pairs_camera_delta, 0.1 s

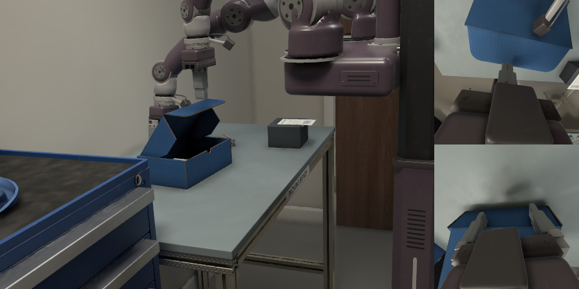R -160 5 1629, -3 99 15, 48 -12 87, 94. L -42 -136 1458, 6 97 25, 50 -25 83, 0. Base. Camera 1266, -6 -96 -26

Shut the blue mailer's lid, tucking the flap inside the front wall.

R: position x=+1 y=+0 z=-1 | L: position x=+1 y=+1 z=+0 rotation rx=+0.1 ry=+0.0 rz=+0.2 grip=+5 | base forward=+0 left=+0 turn_left=+0.0
